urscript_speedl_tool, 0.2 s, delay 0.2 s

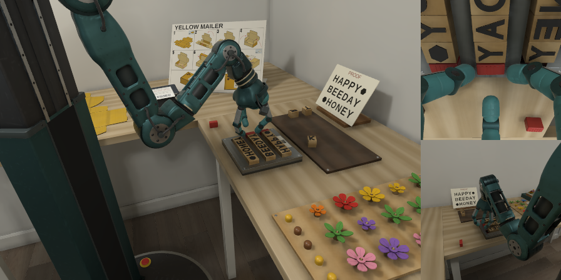R 79 425 811, -6 98 18, -97 -10 24, 33, tips 0 -27 153, 23 13 152, -18 11 150. Base. Camera 1317, -4 49 87, 100 9 0

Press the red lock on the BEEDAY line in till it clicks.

speedl(in_tool([-0.001, 0.000, -0.031, 0.00, 0.00, 0.00]), a=5)
rq_move(189)
set_thumb([0.000, 0.000, 0.000])
set_index([0.000, 0.000, 0.000])
set_middle([-0.013, 0.005, 0.005])
set_base([0.000, 0.000, 0.00])
